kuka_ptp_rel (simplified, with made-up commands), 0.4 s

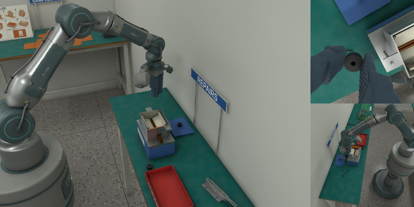R joints -30 40 83 -1 58 -114, 570 314 189, -1 -2 -100, -58 -82 2, 25. Torso joints 195. Base. Camera 438 -901 898, 9 84 -53, 99 -13 -3

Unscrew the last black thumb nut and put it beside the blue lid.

PTP_REL {A1 -1.75, A2 7.96, A3 -9.83, A4 0.56, A5 2.39, A6 32.69}
GRIP(19.5)
